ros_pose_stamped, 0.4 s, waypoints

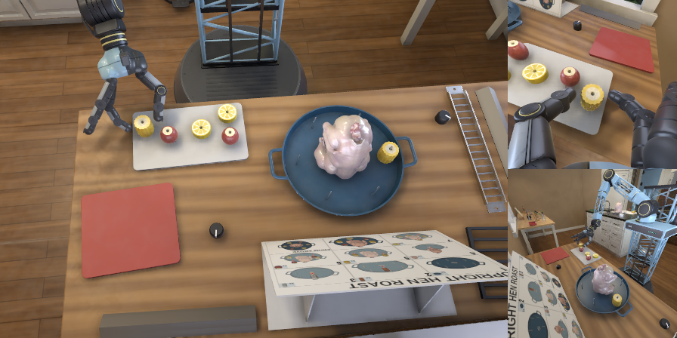R 576 -288 54, 79 23 -56, 34 -94 8, 57, tips 0 -41 175, 30 125 157, 0 39 178, -30 125 157. Camera 1119 -74 949, -40 6 -92, 8 100 3
pose: {position: {x: 0.5758, y: -0.2875, z: 0.0541}, orientation: {x: -0.868, y: -0.170, z: -0.465, w: 0.044}}
gripper: {position: 0.0573}
thumb: {thumb_x: 0.0000, thumb_y: -0.0414, thumb_z: 0.1754}
index: {index_x: 0.0303, index_y: 0.1246, index_z: 0.1572}
middle: {middle_x: 0.0000, middle_y: 0.0391, middle_z: 0.1781}
ring: {ring_x: -0.0303, ring_y: 0.1246, ring_z: 0.1568}

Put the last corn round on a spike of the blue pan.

pose: {position: {x: 0.5748, y: -0.2879, z: 0.0532}, orientation: {x: -0.868, y: -0.170, z: -0.465, w: 0.044}}
gripper: {position: 0.0533}
thumb: {thumb_x: 0.0000, thumb_y: -0.0384, thumb_z: 0.1764}
index: {index_x: 0.0303, index_y: 0.1247, index_z: 0.1572}
middle: {middle_x: 0.0000, middle_y: 0.0351, middle_z: 0.1781}
ring: {ring_x: -0.0303, ring_y: 0.1243, ring_z: 0.1570}
